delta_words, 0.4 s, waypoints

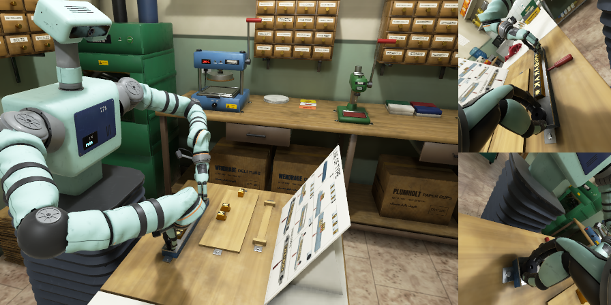R -154 592 709, 0 100 -1, -48 0 88, 21, tips 12 25 104, 20 59 105, 6 59 105. L -91 593 966, 1 100 2, -24 -2 97, 20, tips 12 -26 104, 20 -59 105, 5 -59 105. Base. Camera 631, 1 40 92, 100 -1 0

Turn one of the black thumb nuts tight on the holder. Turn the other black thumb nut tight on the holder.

R left 3 near 2 cw 54 close 15t501511497i499494499m500494498 L right 4 up 1 near 1 cw 54 tipleft 1 close 14t502490497i499507498m500506498 B500500500
